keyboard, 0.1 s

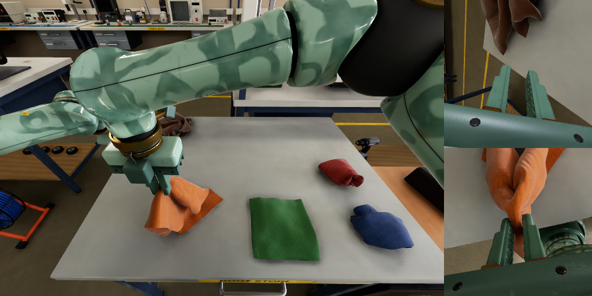R -124 296 197, 0 100 0, 100 0 -3, 13. L -298 332 446, 0 70 71, 0 71 -70, 20. Base. Head 0 43. Camera 1269, 0 68 73, 100 0 0

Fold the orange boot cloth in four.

R> x5
